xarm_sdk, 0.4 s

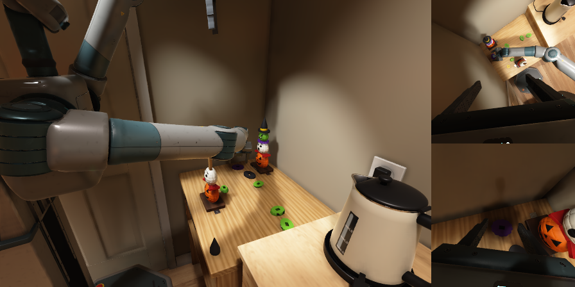R 761 225 50, 25 49 -83, 89 -46 -1, 85. L 612 182 713, 6 -3 -100, -48 -88 0, 128. Base. Camera 253 -659 577, 36 85 -38, 92 -40 -3
right.set_servo_cartesian([760.5, 224.8, 49.8, -179.6, -33.5, 62.3])
right.set_gripper_position(564)
left.set_servo_cartesian([612.4, 182.2, 712.8, 180.0, -4.1, -28.6])
left.set_gripper_position(850)
base.move(0.0, 0.0, 0.0)

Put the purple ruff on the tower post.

right.set_servo_cartesian([762.2, 229.6, 47.4, -180.0, -34.0, 62.6])
left.set_servo_cartesian([612.2, 181.4, 713.0, 180.0, -4.0, -28.6])
base.move(-0.2, 0.0, 0.0)
